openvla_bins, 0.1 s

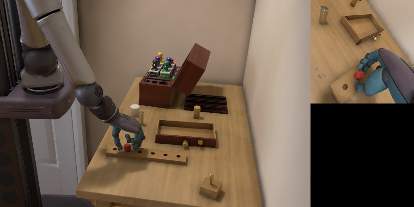R -90 136 1119, -3 89 46, 95 -12 30, 31, tips 15 23 124, 24 69 125, 6 69 126, -10 40 66, -22 39 60. Base. Camera 667, 3 -89 -45

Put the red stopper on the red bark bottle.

128 128 128 128 128 128 62 128 129 128 128 126 128 128 126 128 128 128 128 128 128 128 128 128 128
